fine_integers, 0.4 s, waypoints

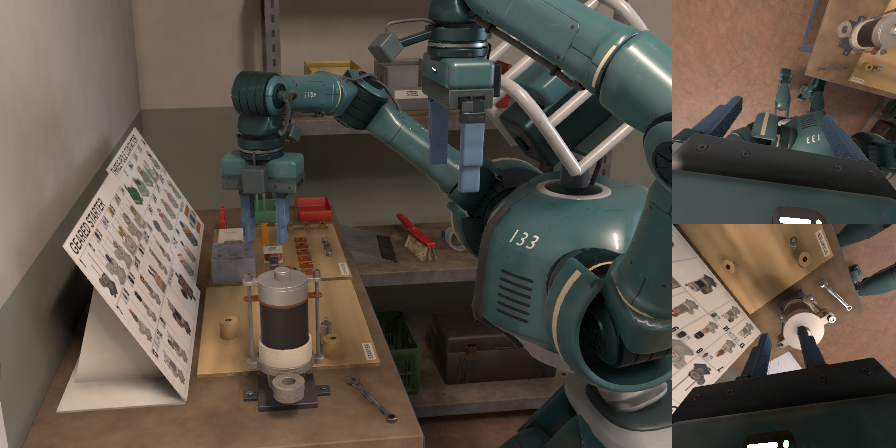R 460 -90 254, -1 -5 -100, -93 36 -1, 38. L 263 188 417, 0 -1 -100, 0 -100 1, 110. Base. Camera 502 987 625, -13 -94 -32, -99 14 -1
46036,-9013,25448,17493,-25616,541,3801,26267,18795,41673,31362,10,12,11000,0,0,0

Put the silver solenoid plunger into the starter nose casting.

37495,-18320,14583,21636,-20576,2273,3801,26290,18725,41710,31371,8,16,11000,10,3,2
